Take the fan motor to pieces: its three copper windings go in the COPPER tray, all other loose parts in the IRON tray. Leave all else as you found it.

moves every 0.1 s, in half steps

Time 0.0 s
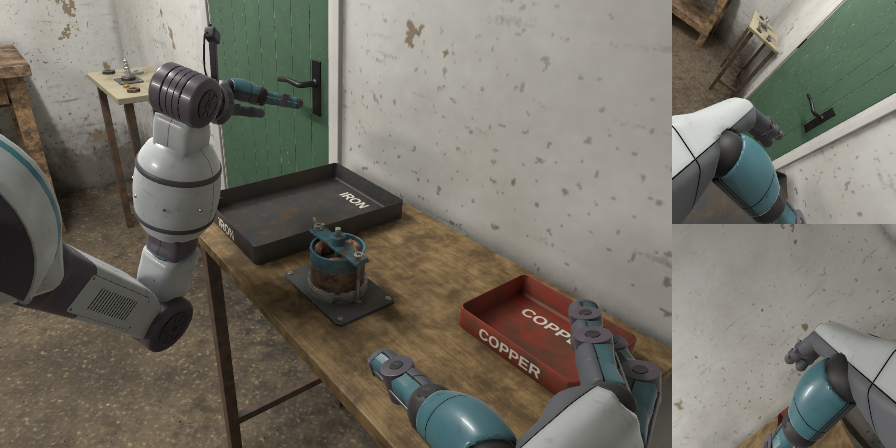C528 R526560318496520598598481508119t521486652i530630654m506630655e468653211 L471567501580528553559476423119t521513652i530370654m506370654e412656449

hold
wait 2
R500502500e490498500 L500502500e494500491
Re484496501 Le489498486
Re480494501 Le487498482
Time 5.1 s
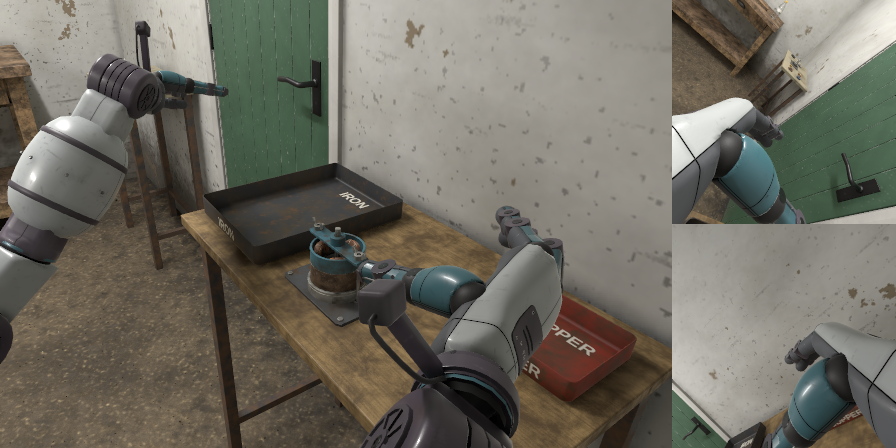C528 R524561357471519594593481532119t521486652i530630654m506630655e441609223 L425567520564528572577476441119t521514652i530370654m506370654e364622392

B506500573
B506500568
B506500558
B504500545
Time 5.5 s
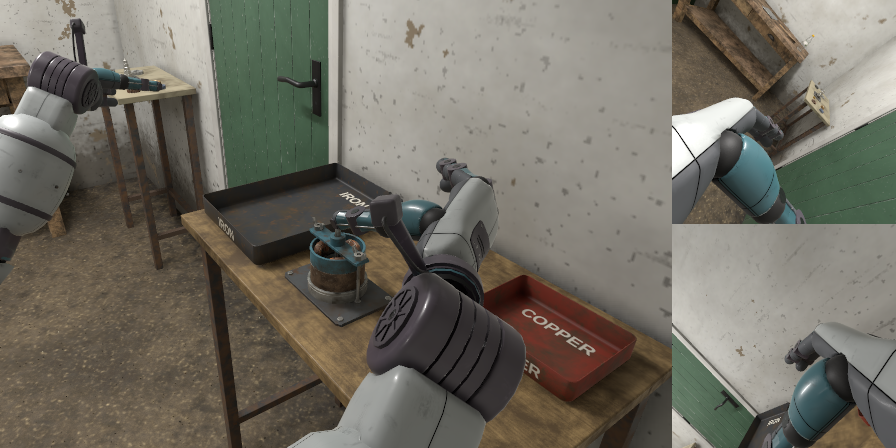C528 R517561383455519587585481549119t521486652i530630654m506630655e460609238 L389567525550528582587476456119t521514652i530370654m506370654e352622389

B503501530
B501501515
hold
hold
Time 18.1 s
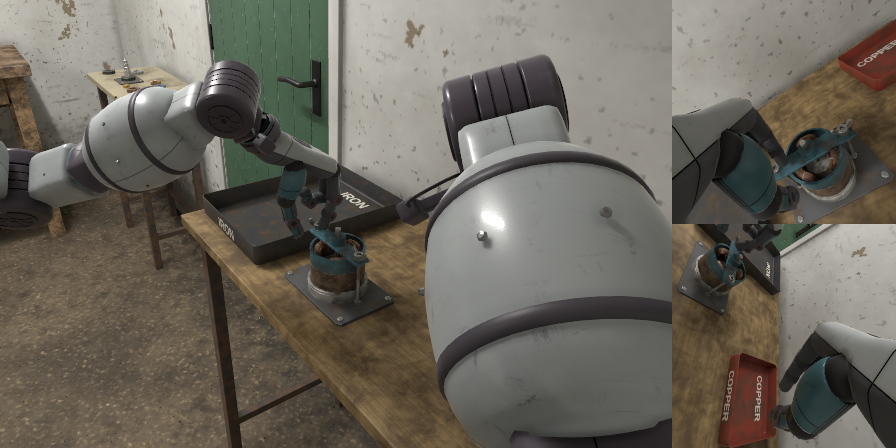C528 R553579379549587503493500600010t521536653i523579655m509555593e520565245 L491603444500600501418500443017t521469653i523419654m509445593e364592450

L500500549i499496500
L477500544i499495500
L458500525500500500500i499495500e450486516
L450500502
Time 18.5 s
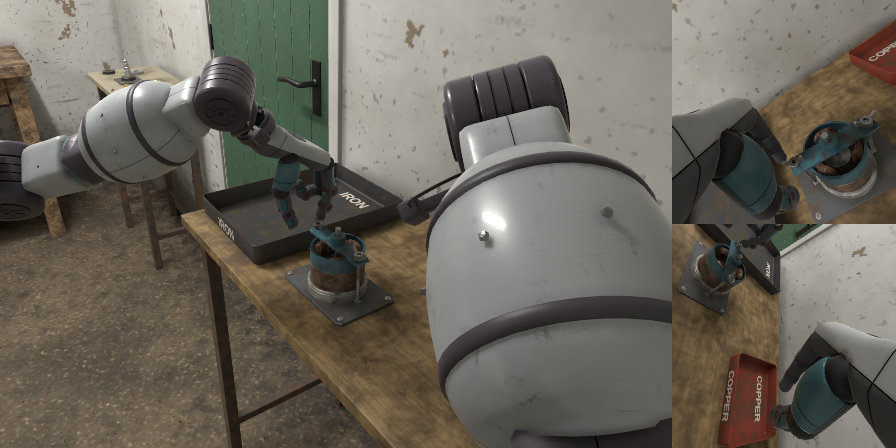C528 R554580380549587503493500600010t521536653i523579655m509555593e520565245 L486602450500600500418500443020t521469653i522412655m509445593e359589453

L460500476
L477500459i500503500
L504498453i500504500
L528500459i500505500
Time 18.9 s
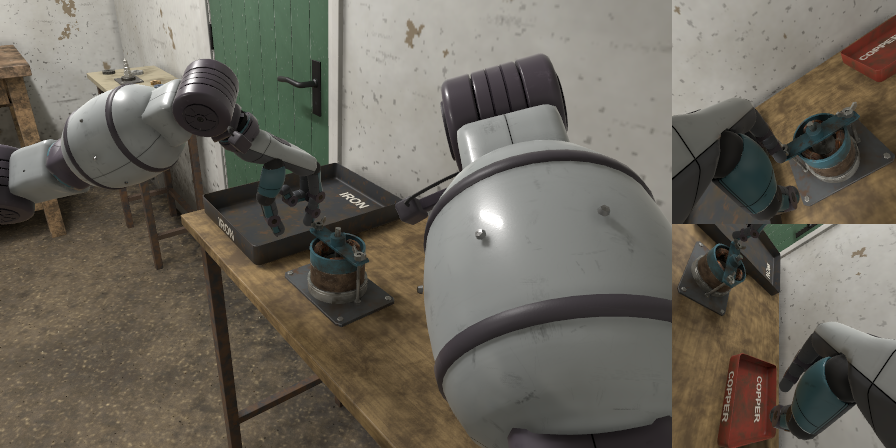C528 R553579380549587503493500600010t521536653i523579655m509555593e520565245 L483602443500600501418501443020t521469653i522413655m509445593e355590452

L543500479
L549500502i500502500
L539500528
L522500545
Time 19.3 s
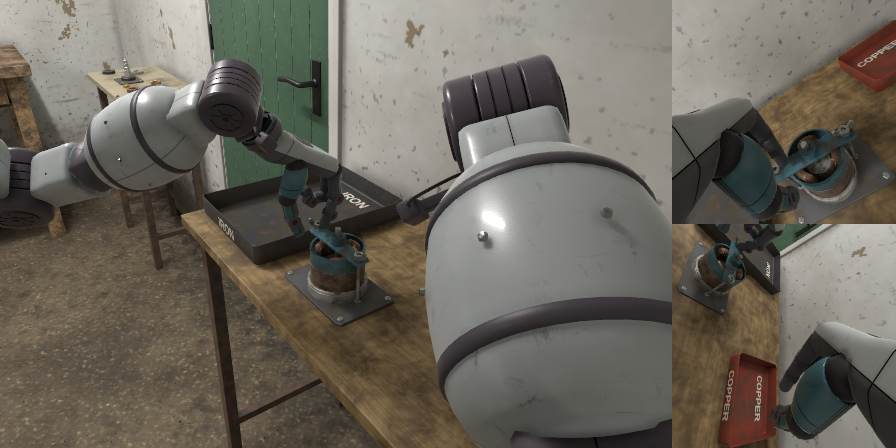C528 R554580379549587503493500600010t521536653i523579655m509555593e520565245 L491602444500600501418500443017t521469653i523419654m509445593e365591451

L494500548i499496500
L470500539i499495500
L455500520
L451500498i499498500e449490509
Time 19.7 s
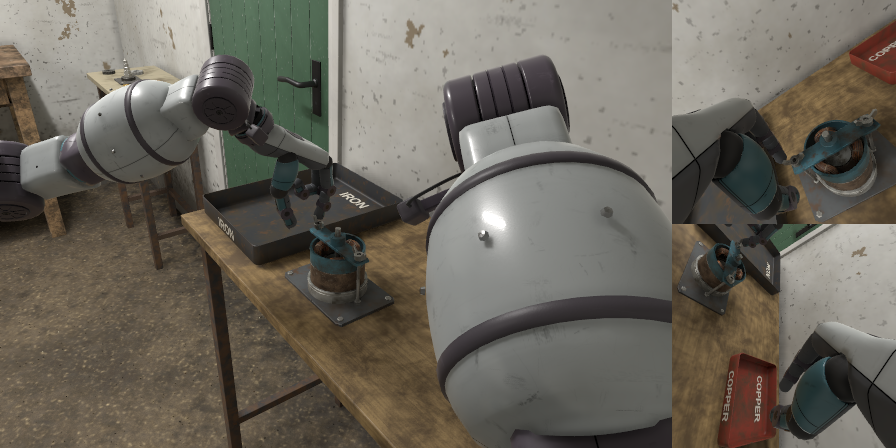C528 R553580380549587504493500600010t521536653i523579655m509555593e520565245 L485602450500600500418500443020t521469653i522412655m509445593e359589453

L463500472
L483500456i500502500
L511500454i500504500
L532500462i500505500
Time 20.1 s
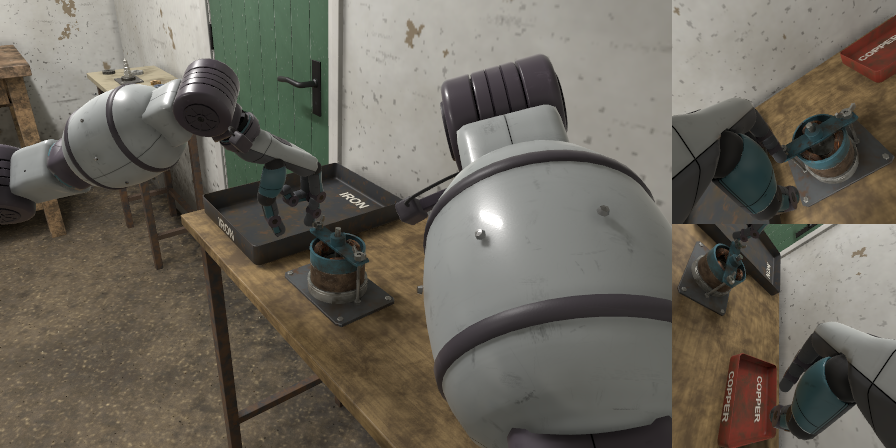C528 R553579380549587503493500600010t521536653i523579655m509555593e520565245 L483602443500600501418501443020t521469653i522412655m509445593e356590452

L546500484i500505500
L548500506
L534500531
L515498544i500498500
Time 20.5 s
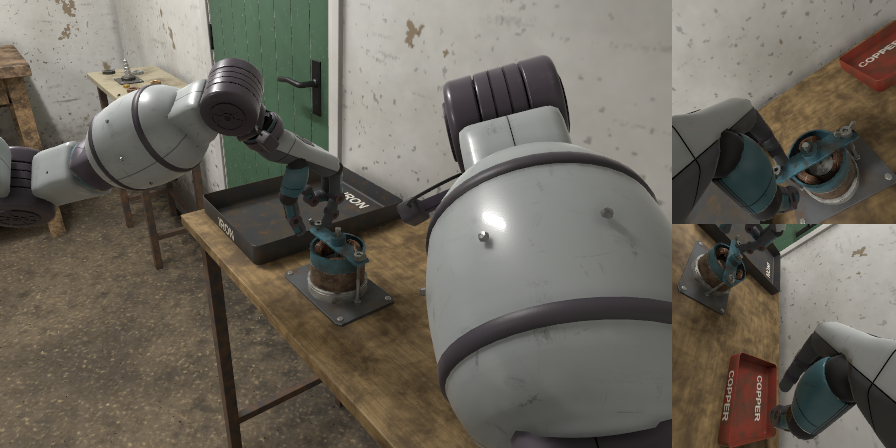C528 R554580379549587503493500600010t521536653i523579655m509555593e520565245 L491602445499600501418500443018t521469653i523417655m509445593e365591451

L487498543
L470500529
L472502515
hold
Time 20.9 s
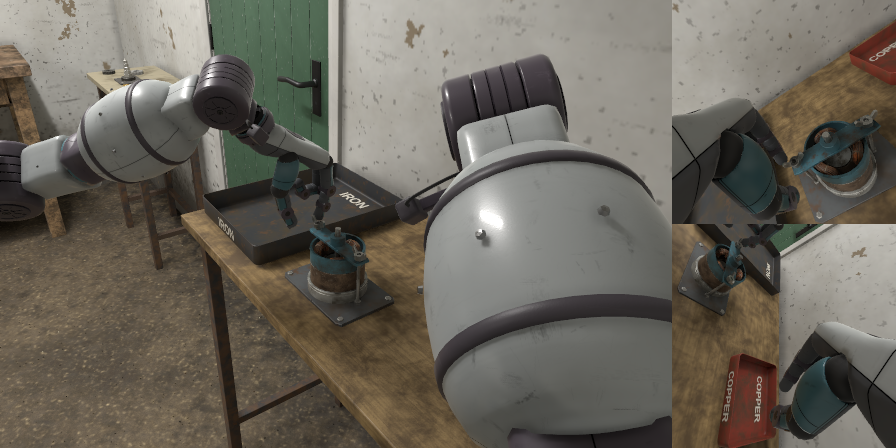C528 R553579380549587504493500600010t521536653i523579655m509555593e520565245 L487602450500600500418500443019t521469653i523415655m509445593e359589453

hold
hold
hold
hold
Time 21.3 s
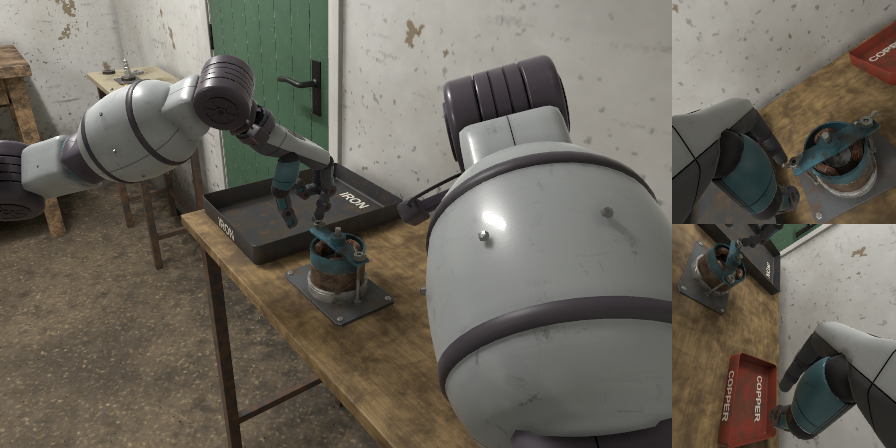C528 R554580380549587503493500600010t521536653i523579655m509555593e520565245 L487602450500600500418500443019t521469653i523415655m509445593e359589453

L520504497t500497501i500504500
L536510494t500496501
L534512494t500499500i500502500
L516510499t500495499i501505499m500500499
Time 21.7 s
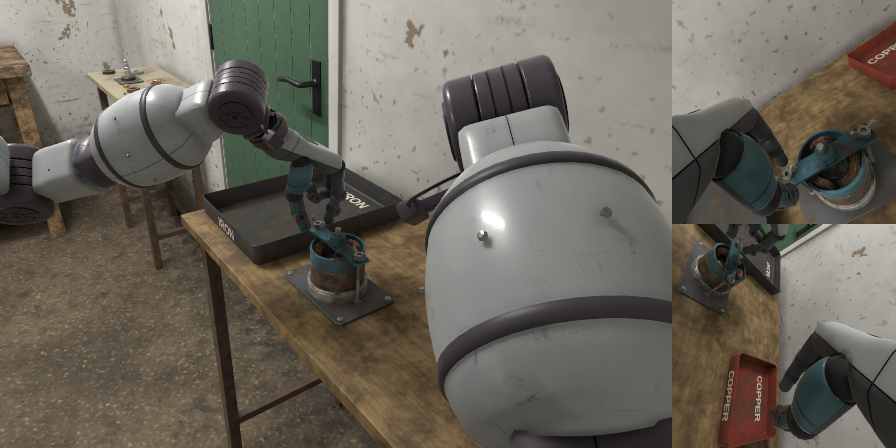C528 R554580380549587503493500600010t521536653i523579655m509555593e520565245 L493604450500600500418500443014t521467653i523419655m509445593e364590452

L504506501t500498500i500501500m500501500
Lm500500501
Lm500500501
Lt500498500i500502500
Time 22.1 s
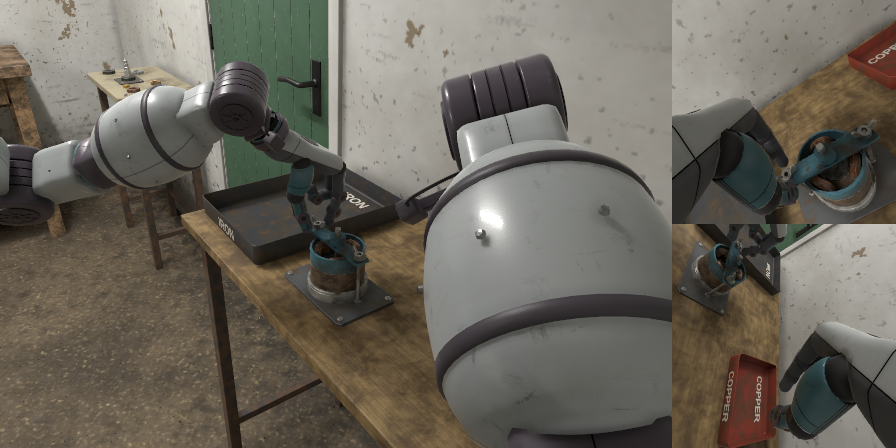C528 R553579380549587503493500600010t521536653i523579655m509555593e520565245 L492604450500600500418500443011t521465654i523420655m509446593e364590452

Lt500495500i501506500
Lt500494500
Lt500494500i501506500
Lt500494500i501506500
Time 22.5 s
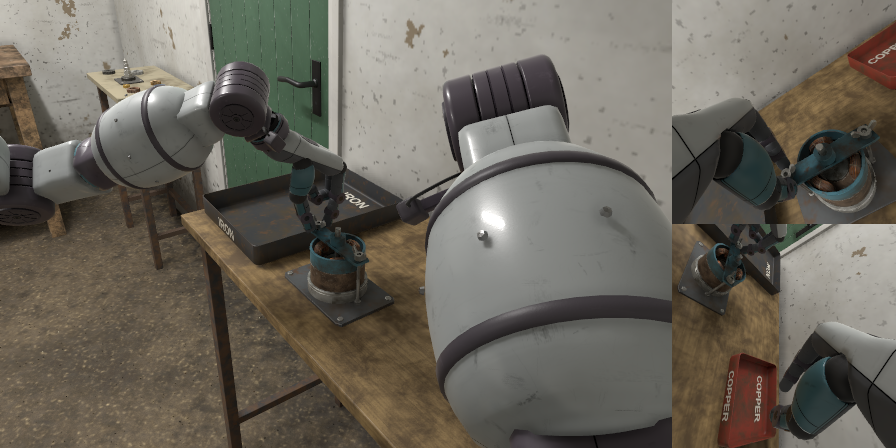C528 R553579380549587503493500600010t521536653i523579655m509555593e520565245 L493604450500600500418500443003t522459654i524426655m509446593e364590452

Lt500498499i500502499
Lt500494498i500505498m500500498
Lt501490497i501510497m500501496
Lt501487496i502512496
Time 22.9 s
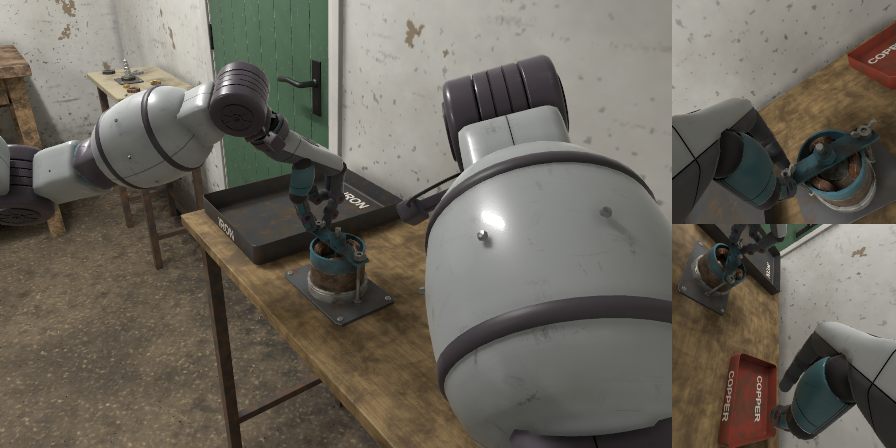C528 R553580380549587503493500600010t521536653i523579655m509555593e520565245 L493604450500600500418500443001t521458653i524427655m509446591e364590452

L500494500m500500496
L500486500t501487496i502512496m500500496
L500472500m500500496
L500466500m500500496
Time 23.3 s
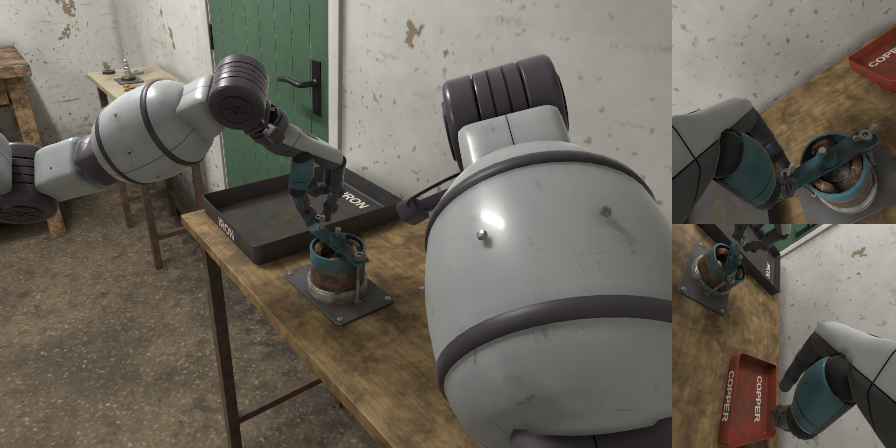C528 R553579380549587503493500600010t521536653i523579655m509555593e520565245 L493601450500600501418500443000t521457653i524427655m509446586e365590452

L500474500
Lm500500496
hold
Lm500500497
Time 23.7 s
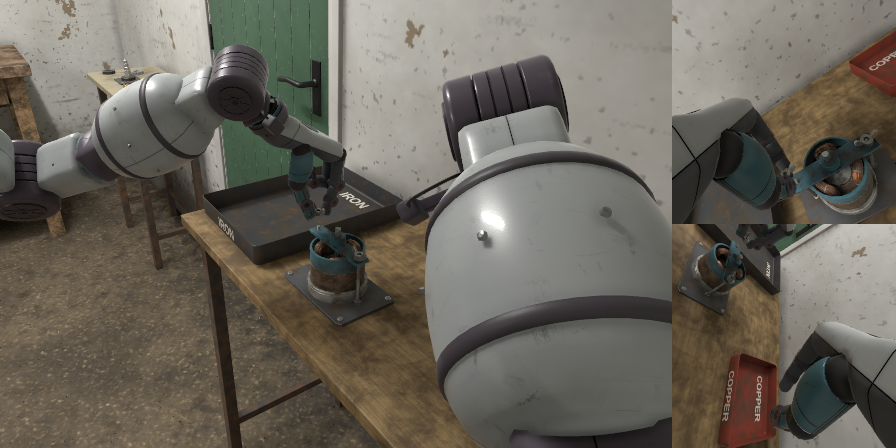C528 R553580380549587503493500600010t521536653i523579655m509555593e520565245 L493598450500600500418500443001t521457653i524427655m509446581e366589453

L503500506498500498500m500499498
L511498531493498493500e491494508
L520498562486494488500m500498498e487492508
L527508587479490483500e482498503
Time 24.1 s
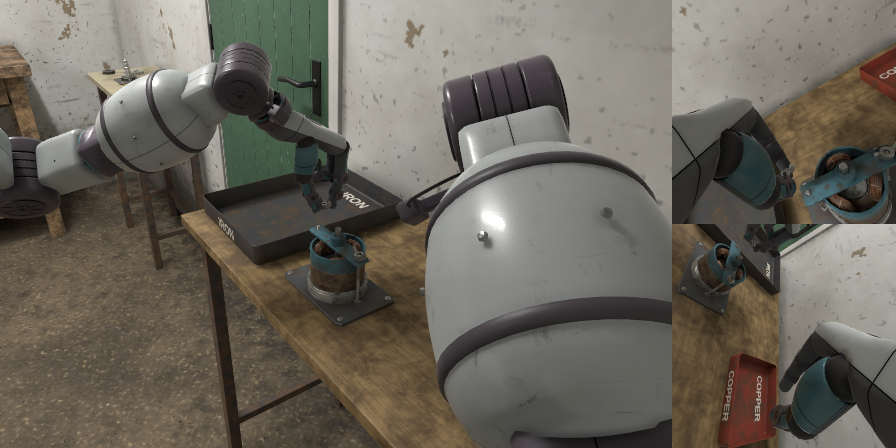C528 R553579379549587504493500600010t521536653i523579655m509555593e520565245 L496598458506600494419501441001t521457653i524427655m509444579e365588454

L530522596476488480500e481506495
L531534600476488478500
L531534600476488476500
L530538598476488476500
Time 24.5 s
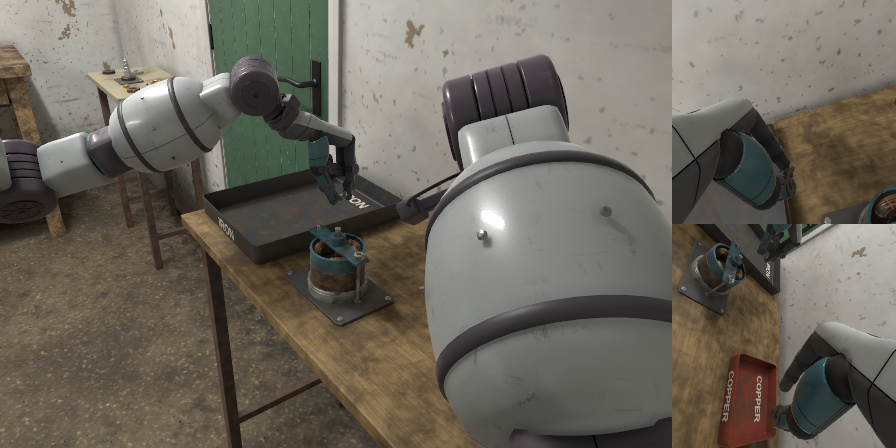C528 R553579380549587504493500600010t521536653i523579655m509555593e520565245 L503604477522595477424501435002t521457653i524427655m509444578e363589453

L530544594476488476500
L530550594476488476500
L528556593476488476500
L527562587478486475500
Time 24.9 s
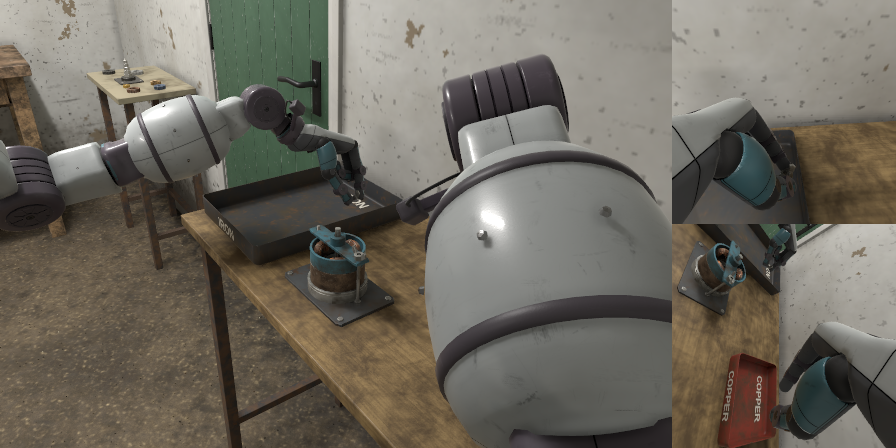C528 R553579380549587503493500600010t521536653i523579655m509555593e520565245 L509614495538585463430501429001t521457653i524427655m509444578e366591450

L525568575478486477500t503488497
L517568552483488483500
L509562527488492486500t502491497i501509497
L501540508t500497499i500503499
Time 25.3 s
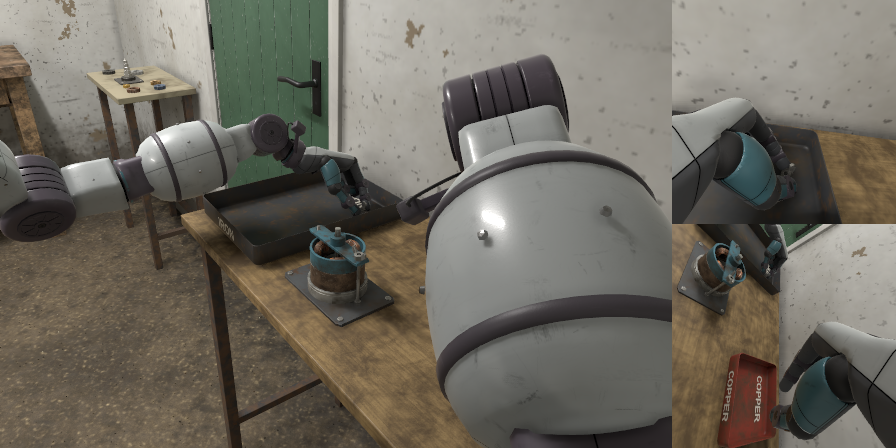C528 R554580380549587503493500600010t521536653i523579655m509555593e520565245 L513626504550574456434500424002t522458653i524427655m509444578e372594447

L498518500t499500500i500499500
Lt498501500
L500504500
Lt499502500i500500499
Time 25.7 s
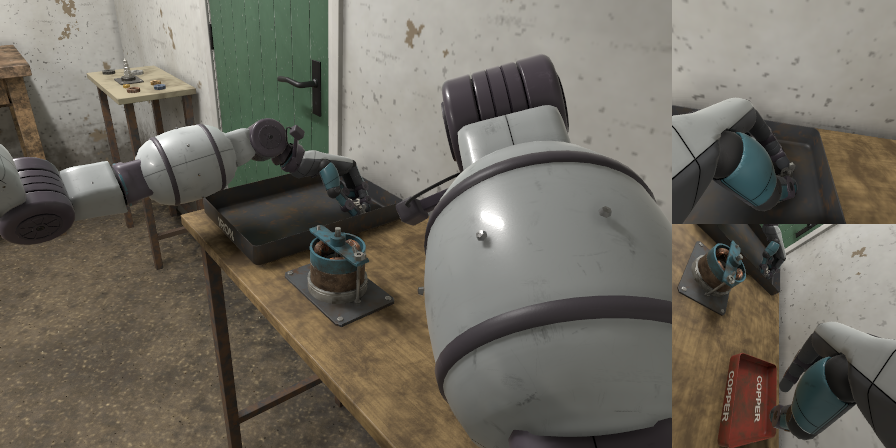C528 R553579379549587503493500600010t521536653i523579655m509555593e520565245 L513627505551574457435500424004t522459653i524425655m509444578e372595446

Lt499504500i500498500
L500504500500500500500t498507500i499494500m500502503
Lt497507500m500500505
Lt497507500i499497500m500501506
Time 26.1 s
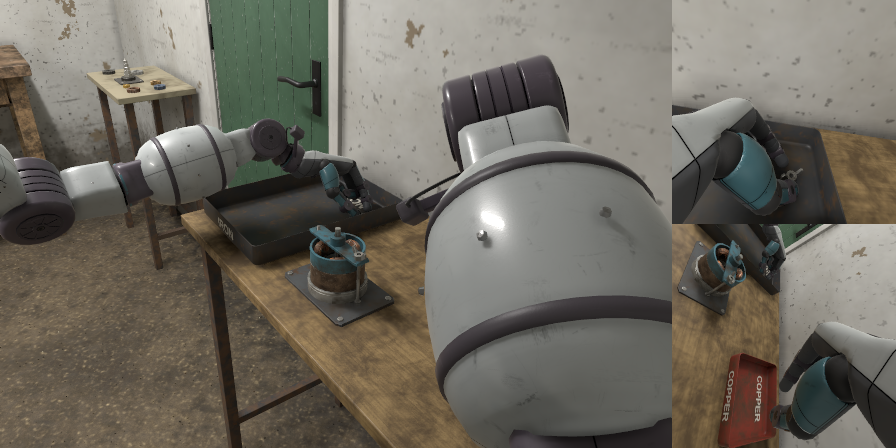C528 R553580380549587503493500600010t521536653i523579655m509555593e520565245 L513627505551574457435500424010t522463653i523419655m509445582e372595446

Lt497506500m500503507
L501484492503502504500t497508501i500498500m500502506
L498452478507504507500t497511501i499496500m500501505
L497426456514506510500t499506501
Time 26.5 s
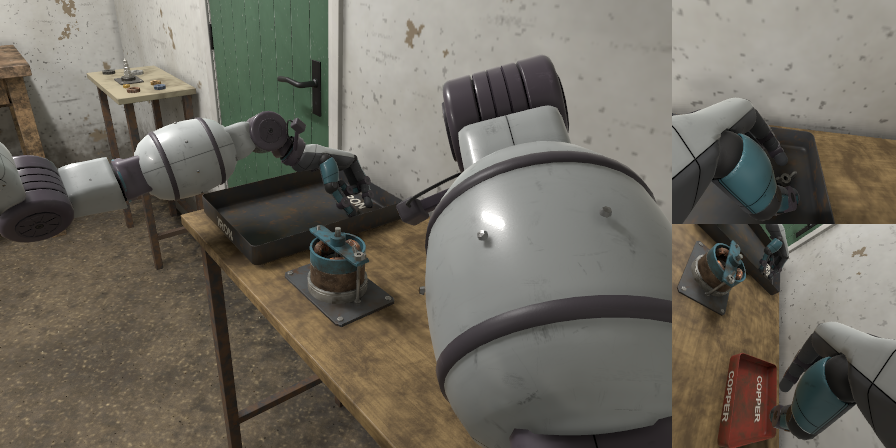C528 R554580380549587503493500600010t521536653i523579655m509555593e520565245 L512621502548577458434501425020t520472654i523416655m509447590e371594447

L492422428516508513500t501500500i500498500m500499503
L488430405517508517500t502497500
L487434399517508517500t501497500m500499502
L489442394517510517500
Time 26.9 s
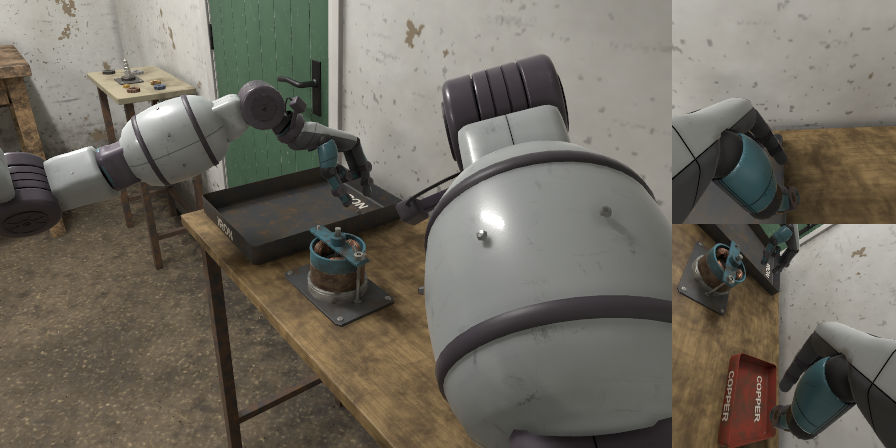C528 R553579379549587503493500600010t521536653i523579655m509555593e520565245 L510607483537587467430503429019t521470654i523415655m509446592e366593448

L488448392517510517500
L486450391517510517500
L486452389517510517500
L488454389517510517500
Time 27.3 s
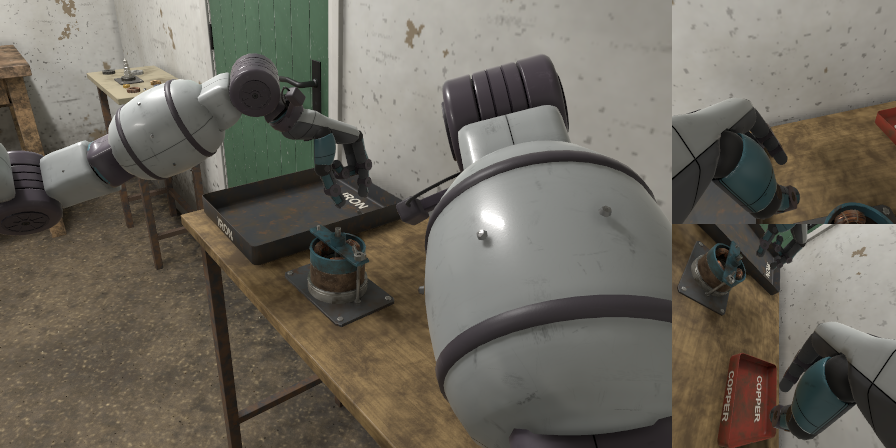C528 R553579380549587503493500600010t521536653i523579655m509555593e520565245 L506597461525594477426503433019t521470654i523415655m509446593e366593449

L487458387517510517500
L487462385517510517500
L487470383517510517500
L489476382517510519500e560494496
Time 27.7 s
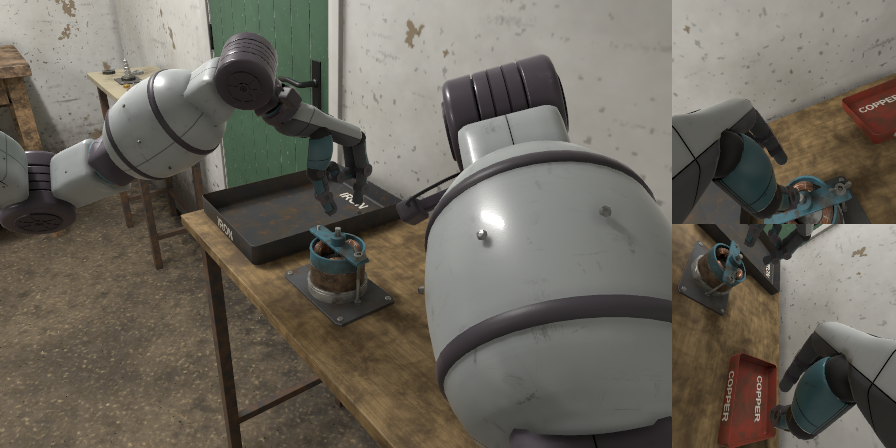C528 R553579380549587503493500600010t521536653i523579655m509555593e520565245 L503590438513598488421503438019t521470654i523415655m509446593e374592448

L487486383517510519500e565494491
L488504392515508518500e558500484
L492530414513508516500
L495536446510506513500
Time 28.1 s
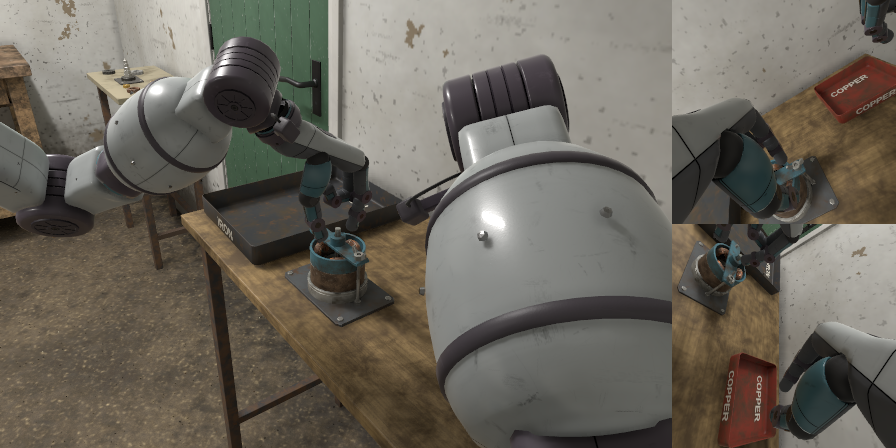C528 R553580379549587503493500600010t521536653i523579655m509555593e520565245 L501593419502600499418501443019t521470654i523415655m509446593e384593446

L498522476
hold
hold
hold
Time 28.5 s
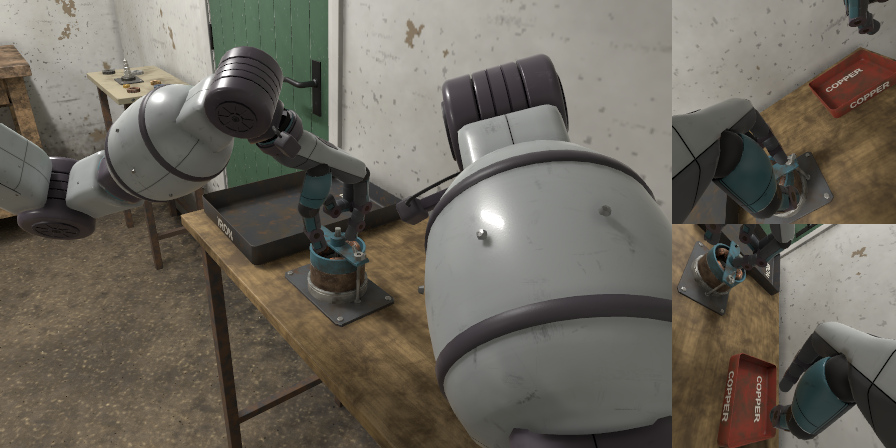C528 R553579380549587503493500600010t521536653i523579655m509555593e520565245 L500594418500600500418500443019t521470654i523415655m509446593e386593444

L502520500
L502538500
L502548500
L504538499
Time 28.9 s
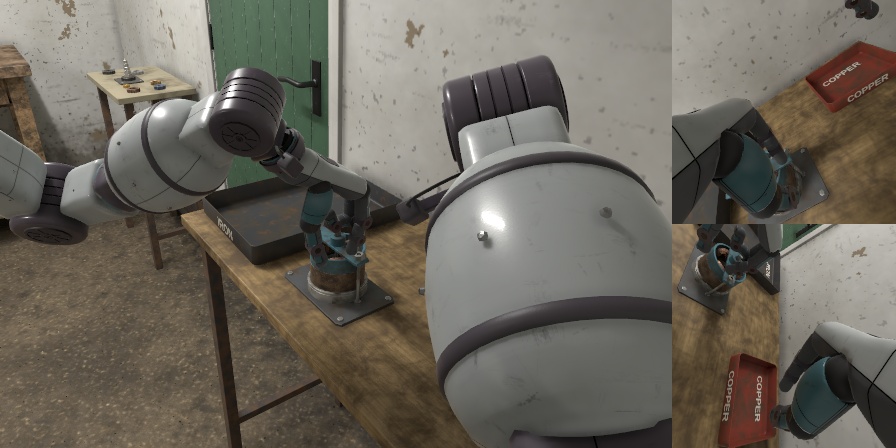C528 R553580380549587503493500600010t521536653i523579655m509555593e520565245 L501601418500600500418500443019t521470654i523415655m509446593e383595443

L520524497
L538510496
L542500511
L534500531
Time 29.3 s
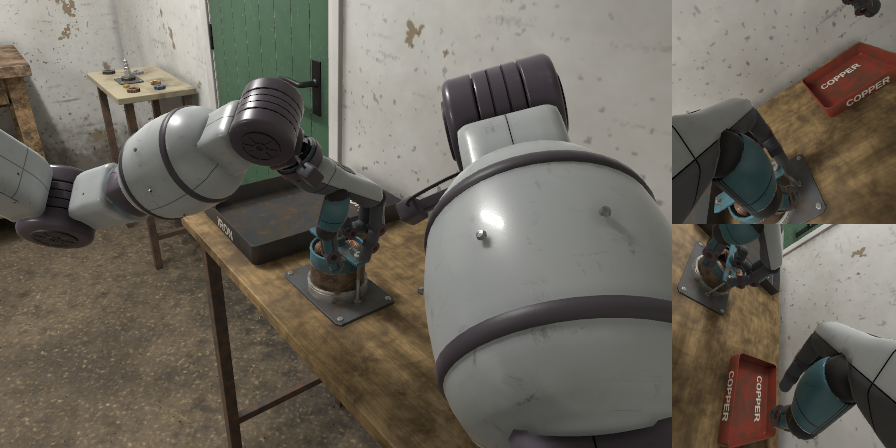C528 R553579379549587503493500600010t521536653i523579655m509555593e520565245 L507603418500600500418500443017t521470654i523418655m509446593e387596441

L509500545i499496500e491486520
L485500547e472486525
L463500533i499496500
L451500512
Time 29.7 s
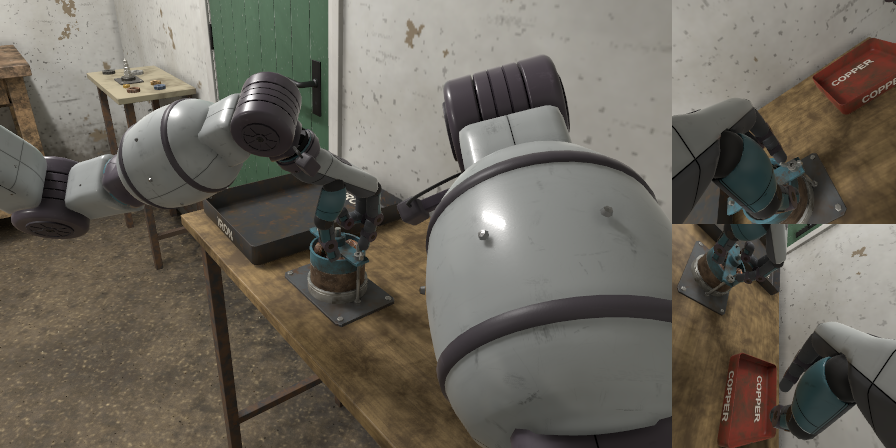C528 R554580380549587503493500600010t521536653i523579655m509555593e520565245 L504603426500600500418500443020t521470654i522412655m509446593e383593445

L455500485
L468500467
L492500455i500503500
L517498455i500504500
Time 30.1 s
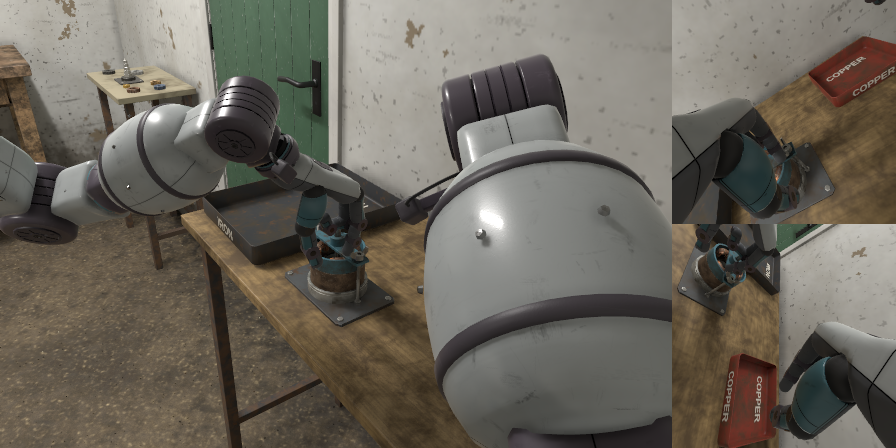C528 R553579380549587503493500600010t521536653i523579655m509555593e520565245 L499603420501600500418501443021t521470654i522411655m509446593e378595444

L538498469i500505500
L547500490i500505500
L545500517
L531500538i499498500e514484514
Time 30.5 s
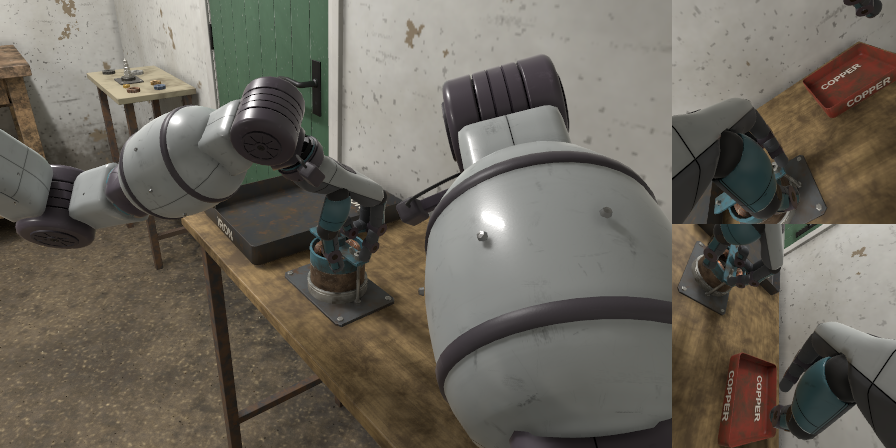C528 R553579379549587503493500600010t521536653i523579655m509555593e520565245 L508603419500600500418500443016t521470654i523420654m509446593e387596441

L506500548i499496500e488484524
L481500546i499494500
L460500529
L451500508i499497501
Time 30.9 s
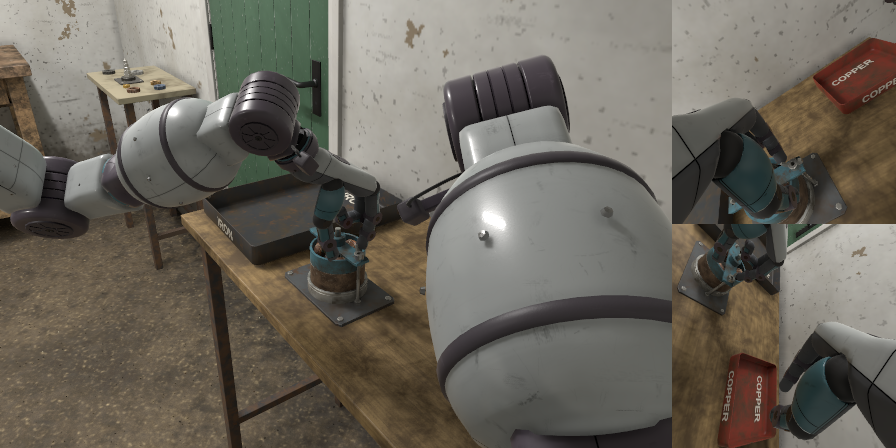C528 R554580380549587503493500600010t521536653i523579655m509555593e520565245 L504603426500600500417500443020t521470654i522412655m509446593e382593445

L456500481
L471500462i500502500
L498500452i500504499
L523500456i500505499
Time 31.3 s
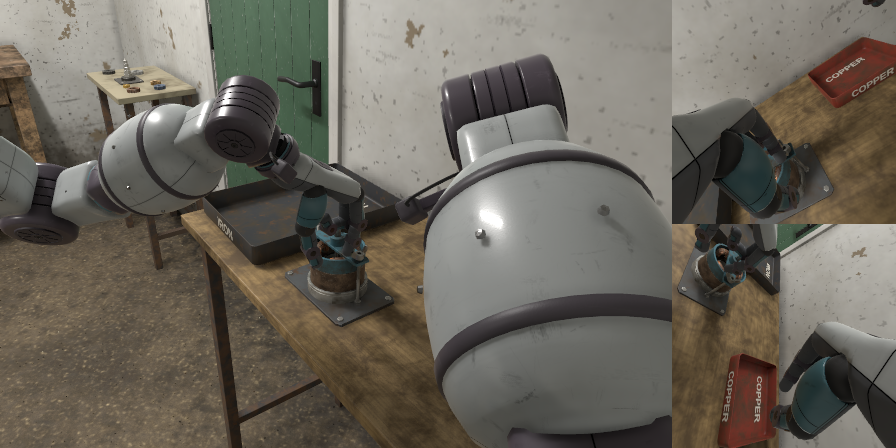C528 R553579380549587503493500600010t521536653i523579655m509555593e520565245 L500603419501600500418501443020t521470654i522412655m509446593e379596444

L540498473i500505499
L548498496
L542500523e530486507
L527502540
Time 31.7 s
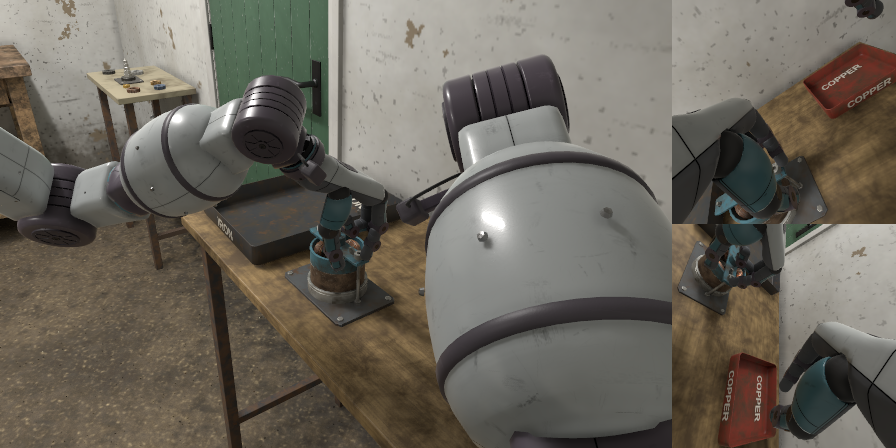C528 R553580379549587503493500600010t521536653i523579655m509555593e520565245 L508603419500600500418500443017t521470654i523419654m509446593e387595442

L500500549i499496501
L475500545i499495501
L458500525
L450500502i499498500
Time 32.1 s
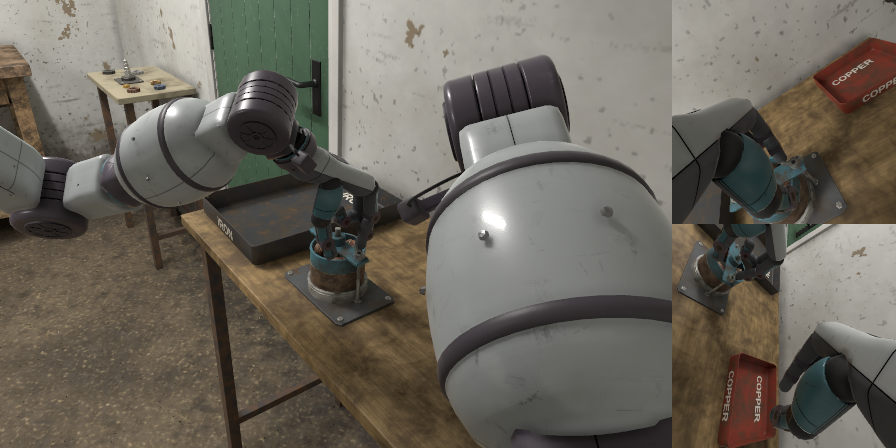C528 R553580380549587504493500600010t521536653i523579655m509555593e520565245 L503603426500600500417500444020t521470654i522412655m509446593e382594445

L460500476
L477500459i500502500
L504500451
L528498459i500505499
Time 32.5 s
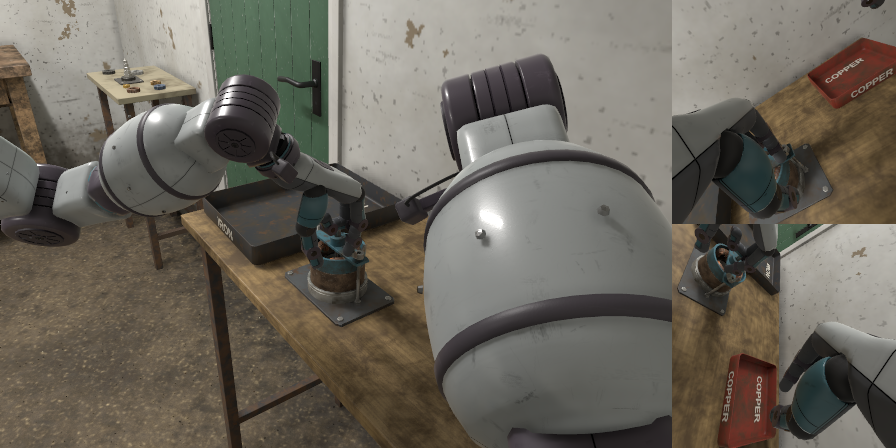C528 R553579380549587503493500600010t521536653i523579655m509555593e520565245 L500603419501600500418501443020t521470654i522412655m509446593e379596443

L543498479e547496490
L549500502i500503499
L539500528
L521502543i499497501
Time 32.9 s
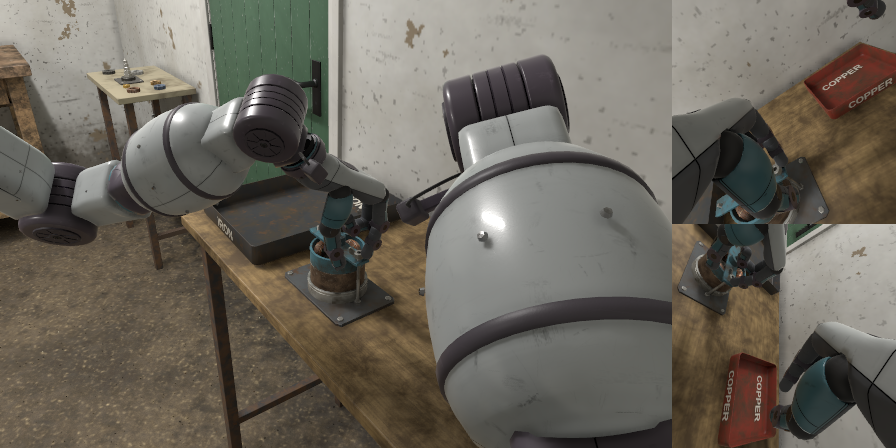C528 R554580379549587503493500600010t521536653i523579655m509555593e520565245 L508602420500600500418500443017t521470654i523419654m509446593e387595442

L494500548i499496501
L470500541i499495501
L455498520
L450500494
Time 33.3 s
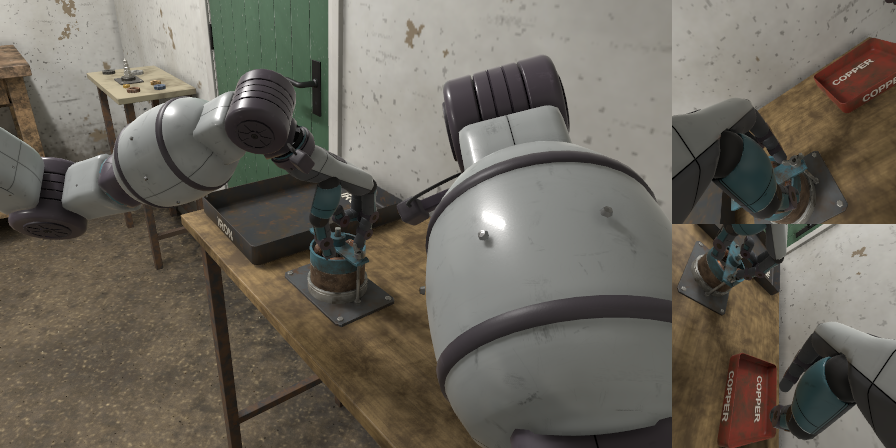C528 R553580380549587503493500600010t521536653i523579655m509555593e520565245 L502602426500600500417500444020t521470654i522412655m509446593e381594445

L463500472
L483500456e501508492
L511498454i500503500
L532498462i500504500
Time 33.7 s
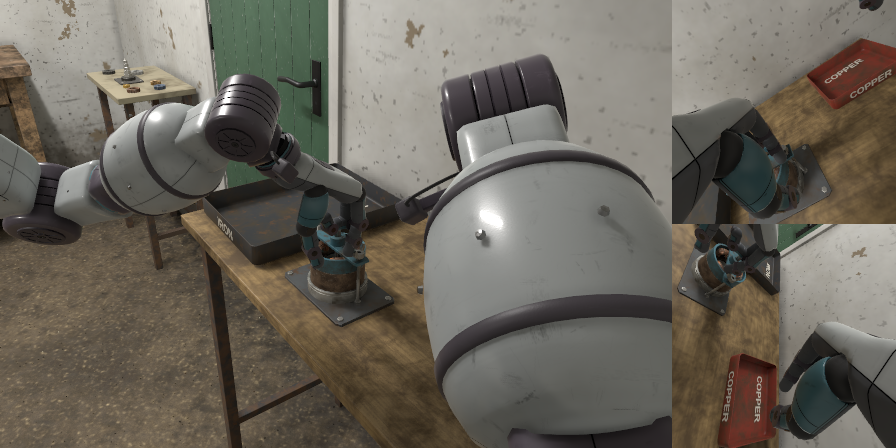C528 R553579380549587503493500600010t521536653i523579655m509555593e520565245 L500602418500600500418501443020t521470654i522413655m509446593e380595444

L546500484i500504499
L548500506
L534502533
L516500546i499498500
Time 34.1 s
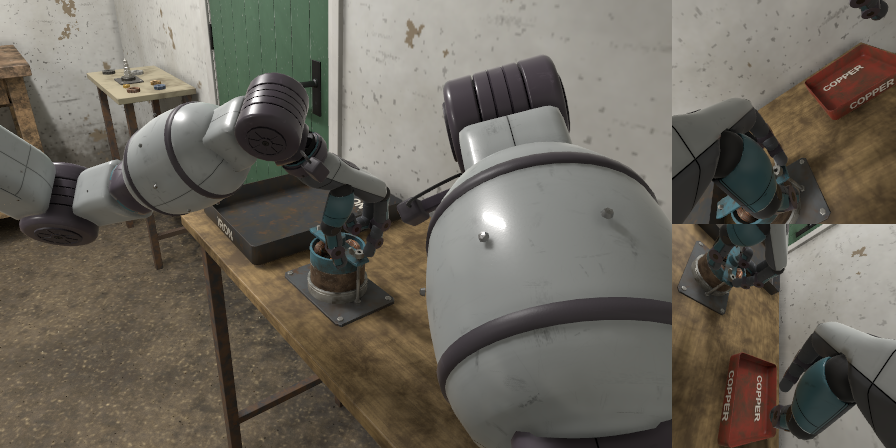C528 R554580379549587503493500600010t521536653i523579655m509555593e520565245 L508602421500600500418500443018t521470654i523416654m509446593e388595442

L487500543
L470498529
L474500512
L488500504i500499500
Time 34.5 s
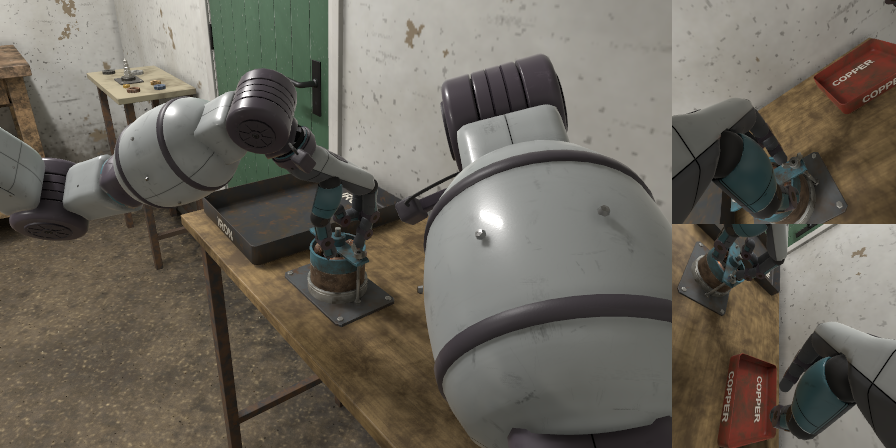C528 R553579380549587503493500600010t521536653i523579655m509555593e520565245 L504602426500600500418500443019t521470654i523415654m509446593e382594445

hold
hold
hold
hold
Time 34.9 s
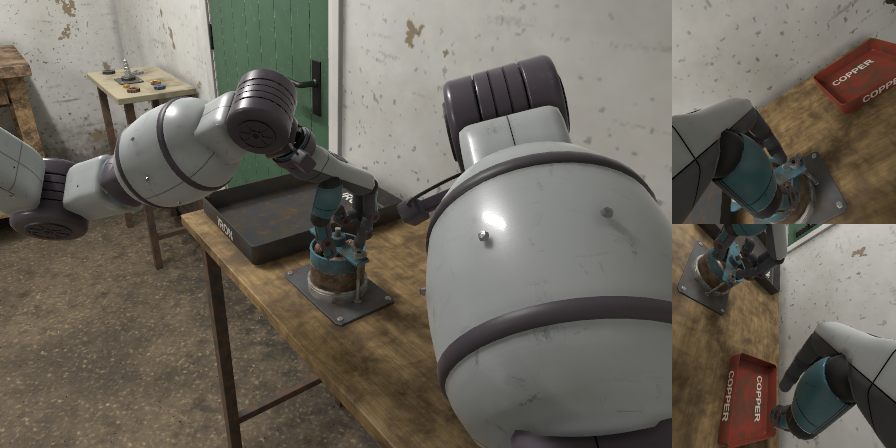C528 R554580380549587503493500600010t521536653i523579655m509555593e520565245 L504602426500600500418500443019t521470654i523415654m509446593e382594445

L520504497t500495500i500502501
L536510494i500503501e530496495
L534512494i500505500
L518512499t501495499i501505499
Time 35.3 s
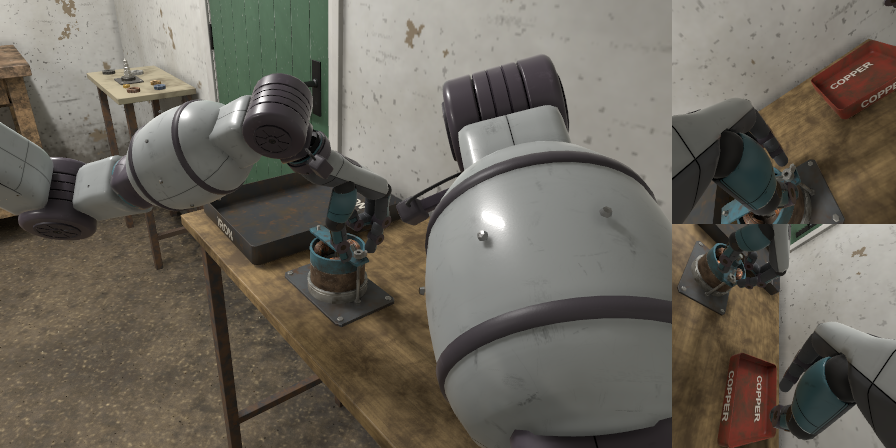C528 R554580380549587503493500600010t521536653i523579655m509555593e520565245 L510604425500600500418500443012t521465654i523418655m509446593e386593444

Lt500499500i500502500
hold
hold
Lt500497500i501504500
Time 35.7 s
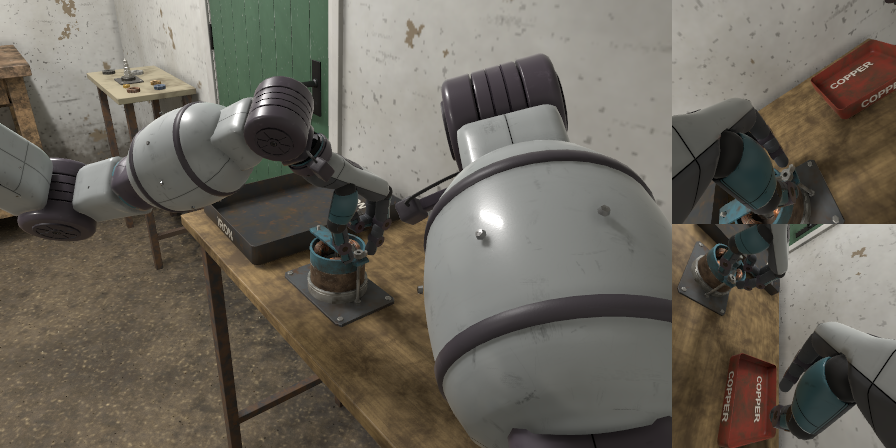C528 R553579380549587503493500600010t521536653i523579655m509555593e520565245 L509605425500600500418500443011t521464654i523420655m509446593e386594444

Lt500494500i501507500
hold
Lt500494500i501506500
Lt500499500i501506500
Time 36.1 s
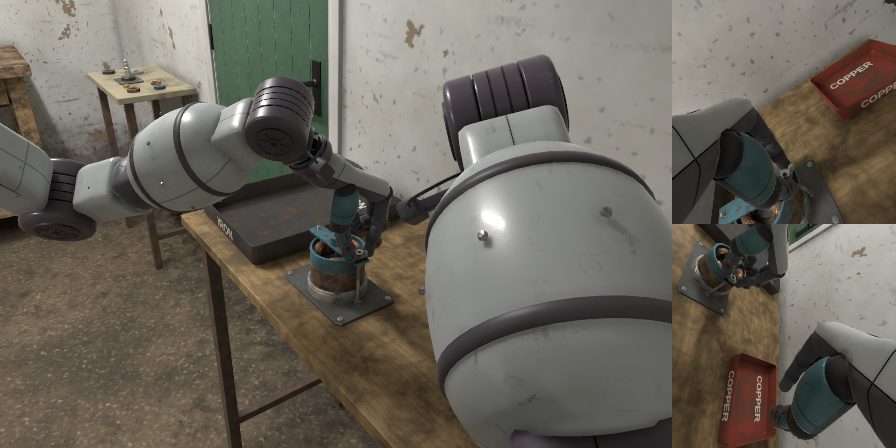C528 R553579380549587503493500600010t521536653i523579655m509555593e520565245 L510605425500600500418500443002t521459654i524426656m509446593e386594444

Lt500495498i500505498
Lt501491497i501509497m500500497
Lt501486496i502512496m500501496
L500496500t501488496m500500496
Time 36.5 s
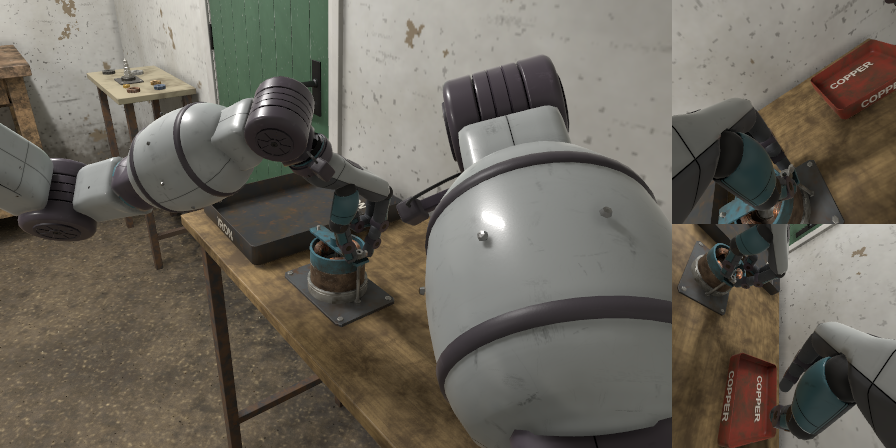C528 R553580380549587503493500600010t521536653i523579655m509555593e520565245 L510605425500600500418500443001t521458653i524427655m509446589e386594444

L500490500t502487496i502512496m500500496
L500480500m500500496
L500468500t502488497i502513496m500500496
L500470500
